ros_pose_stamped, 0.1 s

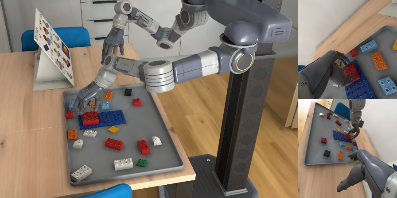R 421 -292 141, 0 0 -100, 58 82 0, 96, tips 15 -12 123, 21 106 124, 4 106 125, -13 107 122, -28 104 102. L 590 -13 55, 0 0 -100, -100 -1 0, 40, tips 15 -19 124, 23 -74 125, 6 -75 125, -10 -40 66, -21 -39 59. Base. Camera 664 1242 907, -21 -81 -54, -97 24 2
right_pose: {position: {x: 0.4214, y: -0.2915, z: 0.1406}, orientation: {x: -0.303, y: -0.953, z: 0.001, w: 0.002}}
right_gripper: {position: 0.0960}
right_thumb: {thumb_x: 0.0149, thumb_y: -0.0120, thumb_z: 0.1231}
right_index: {index_x: 0.0211, index_y: 0.1056, index_z: 0.1242}
right_middle: {middle_x: 0.0040, middle_y: 0.1063, middle_z: 0.1253}
right_ring: {ring_x: -0.0125, ring_y: 0.1067, ring_z: 0.1216}
right_little: {little_x: -0.0281, little_y: 0.1044, little_z: 0.1022}
left_pose: {position: {x: 0.5900, y: -0.0129, z: 0.0548}, orientation: {x: -0.709, y: 0.705, z: 0.001, w: 0.002}}
left_gripper: {position: 0.0403}
left_thumb: {thumb_x: 0.0151, thumb_y: -0.0195, thumb_z: 0.1240}
left_index: {index_x: 0.0234, index_y: -0.0741, index_z: 0.1255}
left_middle: {middle_x: 0.0060, middle_y: -0.0755, middle_z: 0.1248}
left_ring: {ring_x: -0.0100, ring_y: -0.0400, ring_z: 0.0659}
left_little: {little_x: -0.0215, little_y: -0.0387, little_z: 0.0594}
base: {forward: 0.0000, left: 0.0000, turn_left: 0.000}

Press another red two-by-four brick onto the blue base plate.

right_pose: {position: {x: 0.4214, y: -0.2915, z: 0.1405}, orientation: {x: -0.303, y: -0.953, z: 0.002, w: 0.002}}
left_pose: {position: {x: 0.5888, y: -0.0135, z: 0.0540}, orientation: {x: -0.712, y: 0.702, z: -0.002, w: 0.000}}
left_gripper: {position: 0.0368}
left_thumb: {thumb_x: 0.0151, thumb_y: -0.0215, thumb_z: 0.1250}
left_index: {index_x: 0.0235, index_y: -0.0711, index_z: 0.1255}
left_middle: {middle_x: 0.0060, middle_y: -0.0715, middle_z: 0.1258}
left_ring: {ring_x: -0.0101, ring_y: -0.0403, ring_z: 0.0652}
left_little: {little_x: -0.0204, little_y: -0.0387, little_z: 0.0595}
